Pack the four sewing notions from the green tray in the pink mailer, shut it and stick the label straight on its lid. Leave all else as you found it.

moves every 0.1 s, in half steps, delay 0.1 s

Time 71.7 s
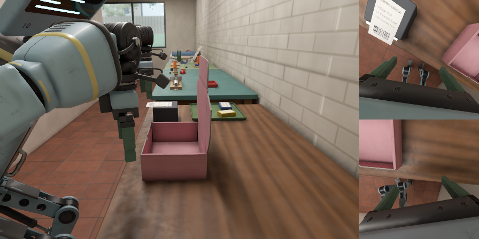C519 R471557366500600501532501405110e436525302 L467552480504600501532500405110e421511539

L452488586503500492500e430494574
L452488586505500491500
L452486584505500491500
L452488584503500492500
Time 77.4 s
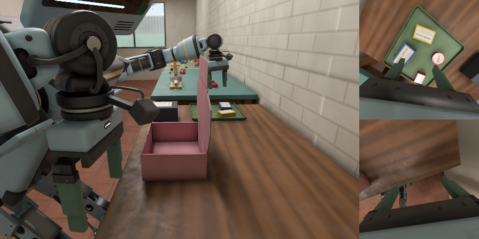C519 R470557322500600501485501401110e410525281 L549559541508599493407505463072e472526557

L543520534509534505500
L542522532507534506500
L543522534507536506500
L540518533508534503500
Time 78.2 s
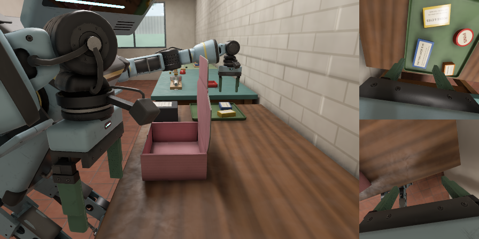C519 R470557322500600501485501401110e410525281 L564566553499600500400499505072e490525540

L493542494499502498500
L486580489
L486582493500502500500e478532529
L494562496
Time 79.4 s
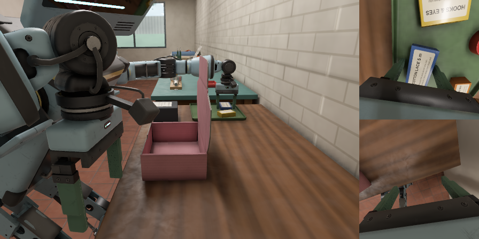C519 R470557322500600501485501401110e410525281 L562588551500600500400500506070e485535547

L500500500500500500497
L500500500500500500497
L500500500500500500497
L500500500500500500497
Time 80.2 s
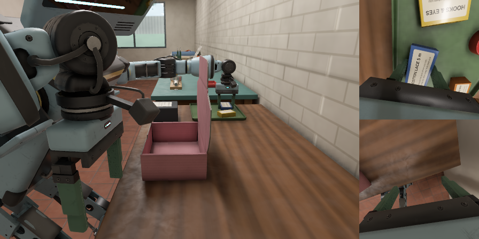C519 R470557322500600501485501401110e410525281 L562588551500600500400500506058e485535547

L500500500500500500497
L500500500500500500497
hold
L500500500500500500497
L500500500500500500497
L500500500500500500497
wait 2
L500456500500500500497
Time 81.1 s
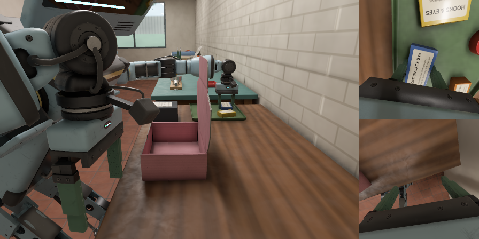C519 R470557322500600501485501401110e410525281 L562588551500600500400500506054e485535547

L498412496
L488398481
L471414463e480468520
L452444445e461480535
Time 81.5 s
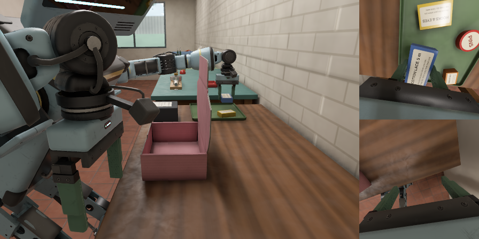C519 R470557322500600501485501401110e410525281 L561573549500600500400500506054e484530547

L438472427501498502500e458492538
L431492421
L429500417
L431500417
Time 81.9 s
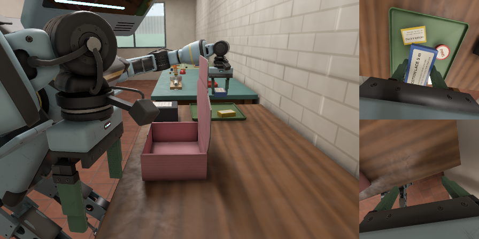C519 R470557322500600501485501401110e410525281 L548565535500600501400500505054e475527555

L431500417498498501500
L431500417
L431502417
L431502417e495494504
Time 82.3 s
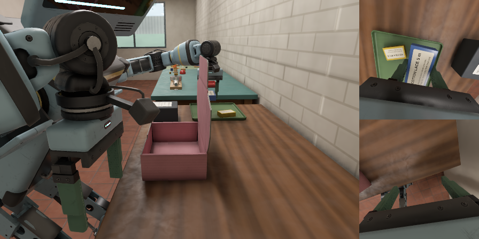C519 R470557322500600501485501401110e410525281 L534565517501600501400501504054e471528558

L431502417
L431500417
L431502417
L431500417498498501500
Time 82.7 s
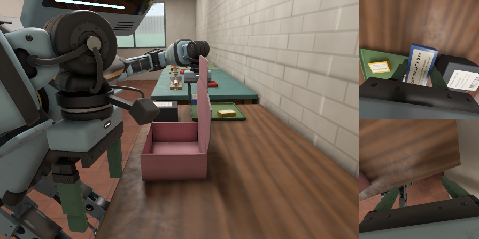C519 R470557322500600501485501401110e410525281 L519565499501600501400501504054e471527558

L431500417e531488476
L437500414e541484465
L441500410e552484454
L448502405499498503500e562484438
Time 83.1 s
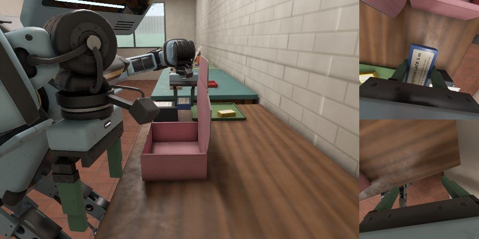C519 R470556322500600501485501401110e410525281 L504565481501600501400501503054e478525552

L457500401e566482426
L469500398e565482413
L479500396
L488500396
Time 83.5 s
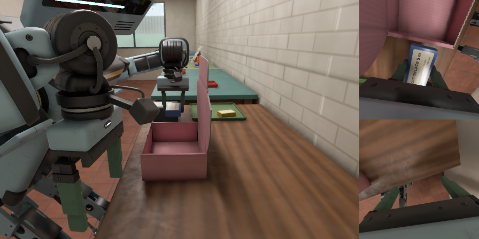C519 R470557322500600500485501401110e410525281 L495565460500600500400500503054e492521536

L491498395
L493500394e537486395
L495500393498498501500e528486394
L496500395e520490395
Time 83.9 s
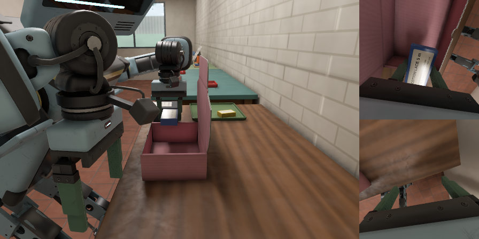C519 R470557322500600500485501401110e410525281 L493565437500600501400500502054e503518513

L496500395e512492392
L496500395e505492395
L495498402
L495500439
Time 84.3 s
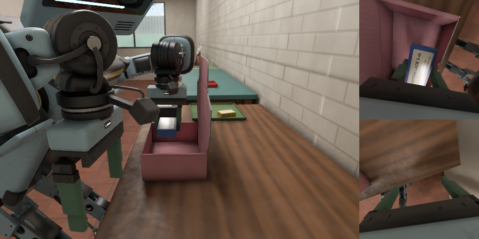C519 R470557322500600500485501401110e410525281 L491566413500600500400500501054e506516489

L500500480
hold
hold
hold
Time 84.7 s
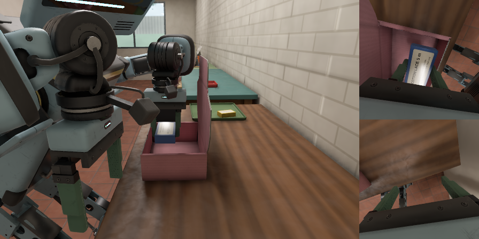C519 R470557322500600501485501401110e410525281 L491566406500600500400500501054e506516481

hold
L500538500
L500578500
L500592500
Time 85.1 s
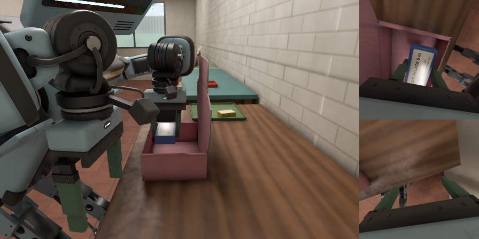C519 R470557322500600501485501401110e410525281 L491568406500600500400500502054e506518482

L498584501
L498562501e503526501
L500536500500500500511e500512496
L500516500
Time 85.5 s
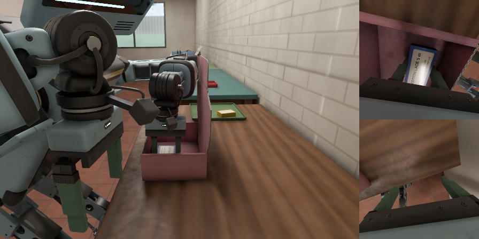C519 R470557322500600501485501401110e410525281 L491586406500600500400500502054e507528481

hold
L500500500
hold
hold
L500456500
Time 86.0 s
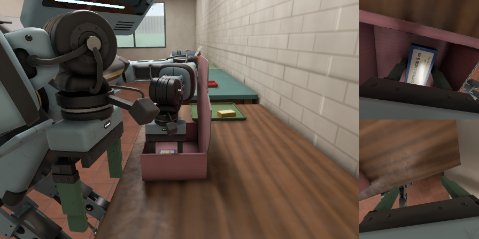C519 R470557322500600501485501401110e410525281 L491588406500600500400500502065e507529481

L501412502
L502394504
Re500500500 L502402514e493446514
L504434549500510500500e496464545
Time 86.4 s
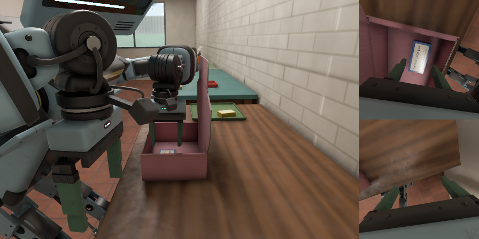C519 R470557322500600501485501401110e410525281 L491570406500600500400500502065e507521482

L504470583500522500500e499488583
L504492601500526500500e497502597
L506498604500524500500
L504500605500524500500
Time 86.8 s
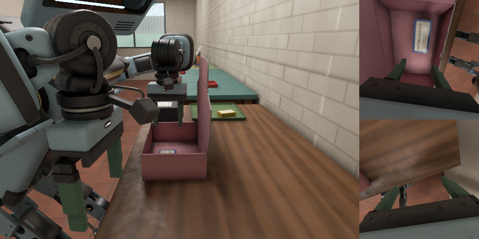C519 R470556322500600501485501401110e410525281 L492564424500600500401500517065e506517497

L504502605500524500500
L503502603503524501500
L505500602503526501500
L506500604500526500500e447510604
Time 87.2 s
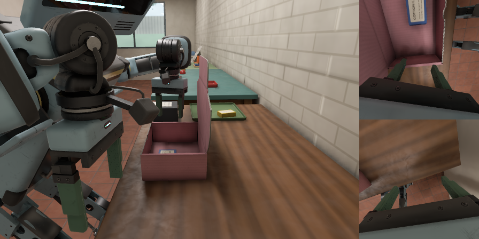C519 R470557322500600501485501401110e410525281 L493564447500600500406500535065e500521521

L508500603500524500500
L516500602502524499500
L525502598502526499500
L541502594500528500500
